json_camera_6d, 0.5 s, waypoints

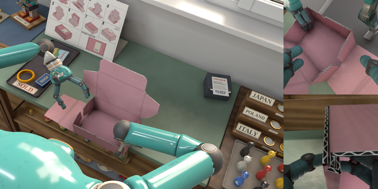R -49 197 1228, 6 31 95, -90 -39 18, 4, tips 0 -10 129, 12 11 130, -12 11 128. L -272 21 1202, 45 86 23, -89 43 16, 94, tips 0 58 146, 12 -53 147, -12 -54 147. Base. Camera 1861, 11 -63 -77
{"right": {"position": [-0.049, 0.197, 1.228], "rotation": [-0.424, 0.868, -0.257, -0.904, -0.387, 0.181], "gripper": 0.004, "thumb": [0.000, -0.010, 0.129], "index": [0.012, 0.011, 0.130], "middle": [-0.012, 0.011, 0.128]}, "left": {"position": [-0.272, 0.021, 1.202], "rotation": [-0.035, 0.279, -0.960, -0.890, 0.427, 0.157], "gripper": 0.094, "thumb": [0.000, 0.058, 0.146], "index": [0.012, -0.053, 0.147], "middle": [-0.012, -0.054, 0.147]}, "base": [0.000, 0.000, 0.000]}

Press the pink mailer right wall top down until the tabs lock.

{"right": {"position": [-0.049, 0.196, 1.228], "rotation": [-0.424, 0.869, -0.256, -0.904, -0.388, 0.180], "gripper": 0.000, "thumb": [0.000, 0.000, 0.124], "index": [0.012, 0.004, 0.127], "middle": [-0.012, -0.003, 0.116]}, "left": {"position": [-0.225, 0.033, 1.195], "rotation": [-0.283, 0.480, -0.830, -0.904, 0.157, 0.399], "gripper": 0.079, "thumb": [0.000, 0.051, 0.146], "index": [0.012, -0.044, 0.146], "middle": [-0.012, -0.045, 0.147]}, "base": [0.000, 0.000, 0.000]}
